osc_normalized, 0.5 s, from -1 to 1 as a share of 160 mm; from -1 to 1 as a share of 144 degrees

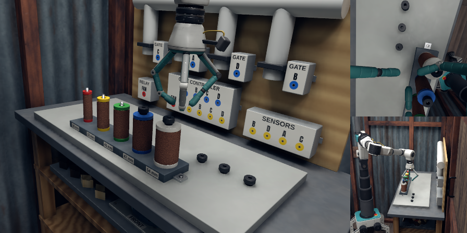R 373 -498 991, 0 0 -100, -68 73 0, 38, tips 0 -25 167, 22 12 167, -22 13 167. Base. Camera -221 -640 1196, 91 24 -32, 28 -96 7

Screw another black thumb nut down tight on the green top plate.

[0.084, -0.262, -0.428, -0.004, -0.001, 0.070, 0.56, 0.000, 0.000, 0.000, 0.000, 0.000, 0.000, 0.000, 0.000, 0.000, 0.000, 0.000, 0.000]
